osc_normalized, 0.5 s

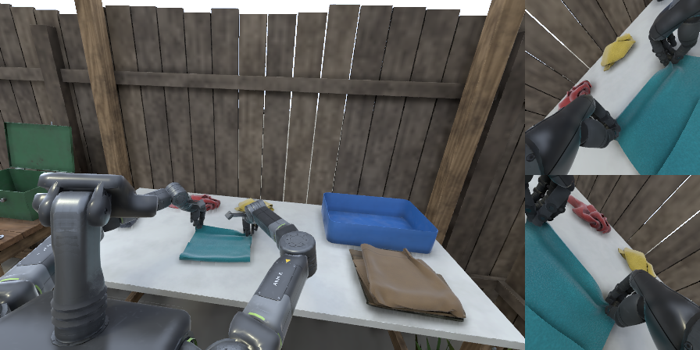R 763 -120 18, 12 4 -99, 93 34 13, 0, tips 14 38 124, 21 53 126, 4 50 124, -13 47 122, -28 49 109. L 735 89 45, 0 0 -100, -96 27 0, 0, tips 13 -43 124, 21 -47 124, 4 -52 126, -13 -47 122, -28 -49 109. Base. Camera -146 -290 641, 93 11 -35, 13 -99 4

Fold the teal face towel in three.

[-0.055, -0.007, 0.182, 0.011, -0.013, 0.015, 1.00, 0.000, 0.000, 0.000, 0.000, 0.000, 0.000, 0.000, 0.000, 0.000, 0.000, 0.000, 0.000, 0.000, 0.000, 0.000, -0.136, -0.010, 0.112, -0.022, -0.082, -0.001, 1.00, 0.000, 0.000, 0.000, 0.000, 0.000, 0.000, 0.000, 0.000, 0.000, 0.000, 0.000, 0.000, 0.000, 0.000, 0.000, 0.000, 0.000, 0.000]
